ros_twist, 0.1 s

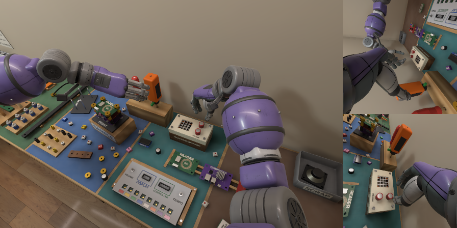R 613 -56 138, 0 0 -100, 48 88 0, 30, tips 14 25 125, 24 69 125, 7 69 125, -10 40 66. L 532 154 231, 71 -8 -70, 8 100 -3, 80, tips 15 1 124, 21 -94 125, 4 -94 126, -13 -95 122. Base. Camera 182 -197 630, 58 36 -74, 45 -89 -7

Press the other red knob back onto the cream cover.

finished: true
